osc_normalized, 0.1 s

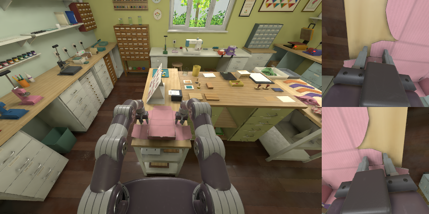R 601 -158 15, 5 8 -100, -2 -100 -8, 45. L 607 145 15, 4 -8 -100, -3 -100 8, 46. Base. Camera 25 0 769, 72 0 -70, 0 -100 0

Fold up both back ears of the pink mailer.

[0.003, 0.017, 0.000, 0.000, 0.000, 0.000, 0.05, 0.001, -0.017, 0.001, 0.000, 0.000, 0.000, 0.04, 0.000, 0.000, 0.000]
